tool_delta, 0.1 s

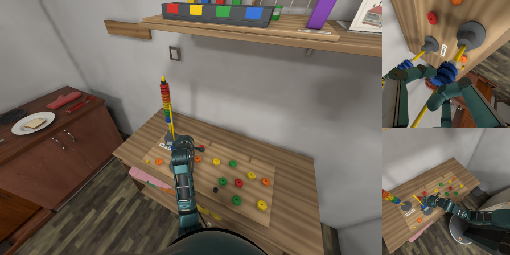R -75 605 465, -36 77 52, -62 22 -75, 48, tips 0 -30 141, -19 -11 99, -39 23 153. Base. Head 23 45. Camera 831, 0 70 71, 100 0 0

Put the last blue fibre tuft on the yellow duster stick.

R500500500500500500512t500488503i500500500m492505500 B500500500
